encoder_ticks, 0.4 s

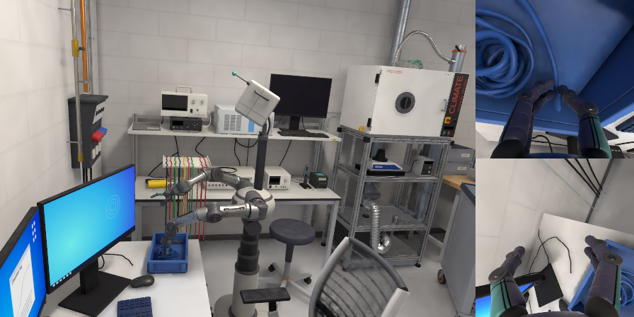R joints 122 -16 30 47 104 50 47, 547 -31 1030, 79 -25 -56, -61 -40 -69, 70, tips 0 -41 96, 8 40 97, -8 40 97. L joints 95 5 28 39 -40 -49 -62, 500 157 800, 23 3 -97, -16 99 0, 3, tips 0 9 98, 8 -6 99, -8 -4 98. Torso joints 277. Camera 500 1701 1756, -21 -94 -26, -98 20 8
3432,1864,2391,2587,3228,2620,2581,70,0,-41,96,8,40,97,-8,40,97,3127,2102,2370,2492,1593,1491,1348,3,0,9,98,8,-6,99,-8,-4,98,277

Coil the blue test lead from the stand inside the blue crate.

3432,1864,2391,2588,3228,2620,2581,70,0,-41,96,8,40,97,-8,40,97,3135,2104,2397,2508,1570,1503,1186,0,0,-13,86,8,12,90,-8,12,90,277
